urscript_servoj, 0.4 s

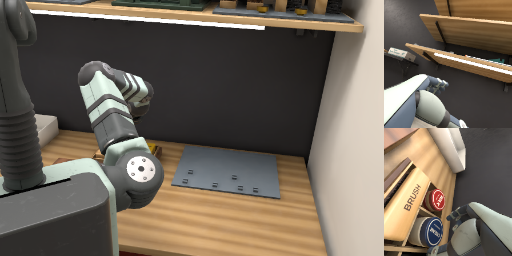R joints 123 -3 -51 90 -49 8 -24, 586 -401 880, 11 -31 -94, 93 36 0, 40, tips 12 3 105, 13 75 105, 6 37 61, -8 34 54. L joints 143 63 41 111 -17 -3 -4, 541 140 1187, 17 -97 -14, -91 -10 -41, 81, tips 13 10 103, 18 -89 104, 3 -89 105, -11 -90 102. Torso joints 628. Base. Camera -529 33 1496, 76 -48 -43, -52 -86 4
servoj([2.1489, -0.0545, -0.8956, 1.5659, -0.8574, 0.1318, -0.4261]) # right
rq_move(127) # right
set_thumb([0.012, 0.003, 0.105]) # right
set_index([0.013, 0.075, 0.105]) # right
set_middle([0.006, 0.037, 0.061]) # right
set_ring([-0.008, 0.034, 0.054]) # right
servoj([2.4899, 1.0920, 0.7197, 1.9414, -0.2985, -0.0531, -0.0687]) # left
rq_move(0) # left
set_thumb([0.013, 0.010, 0.103]) # left
set_index([0.018, -0.089, 0.104]) # left
set_middle([0.003, -0.089, 0.105]) # left
set_ring([-0.011, -0.090, 0.102]) # left
set_torso([0.628])
set_base([0.000, 0.000, 0.0000])

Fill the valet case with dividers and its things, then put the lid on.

servoj([2.1755, -0.0600, -0.9050, 1.5653, -0.8684, 0.1033, -0.4209]) # right
rq_move(129) # right
set_index([0.013, 0.076, 0.105]) # right
set_middle([0.006, 0.037, 0.062]) # right
set_ring([-0.008, 0.034, 0.055]) # right
set_base([0.000, 0.000, 0.0002])
